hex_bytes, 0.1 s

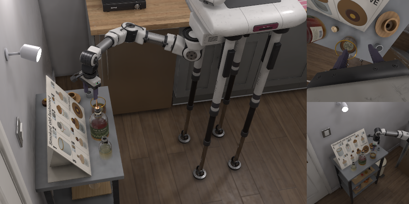R -264 1369 1354, -3 100 -5, -73 1 68, 61. Base. Camera 1488, 3 72 69, 100 -4 0

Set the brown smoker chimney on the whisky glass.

8209208378158667845D8800800800
